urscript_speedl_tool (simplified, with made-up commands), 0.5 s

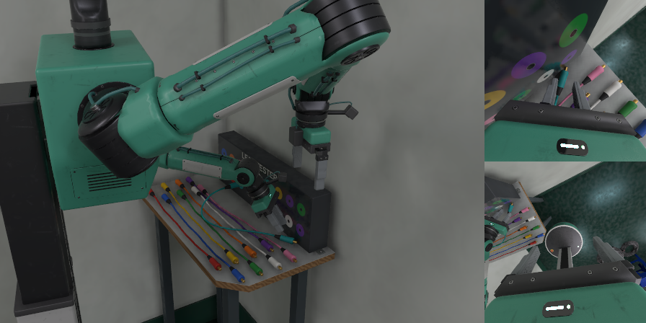R 150 518 1049, 0 100 0, 31 0 -95, 110. L 122 869 1387, 52 85 -10, -31 8 -95, 31. Base. Camera 1738, 0 42 91, 100 0 0

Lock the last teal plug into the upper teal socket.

right: speedl(in_tool([0.000, 0.000, 0.000, 0.00, 0.00, 0.00]), a=5)
right: rq_move(0)
left: speedl(in_tool([-0.037, -0.009, 0.087, 0.01, -0.01, 0.01]), a=5)
left: rq_move(184)
set_base([0.000, 0.000, 0.000])
